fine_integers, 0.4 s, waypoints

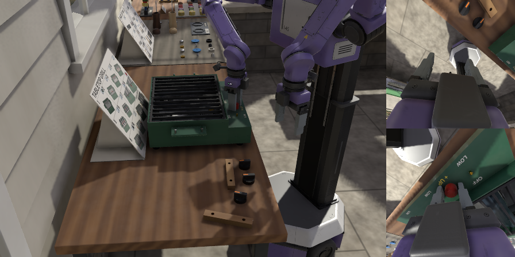R 398 13 108, 0 1 -100, 83 55 1, 37. L 406 332 197, 0 0 -100, 4 -100 0, 77. Base. Camera 1094 1099 814, -36 -76 -53, -90 44 -2
39795,1259,10762,-14843,-27649,-118,3694,40562,33203,19686,-31403,-684,-39,7711,0,0,0

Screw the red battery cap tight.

39809,1232,10768,1977,-31360,-99,3694,40557,33188,19682,-31398,-683,-38,7711,-4,1,-3
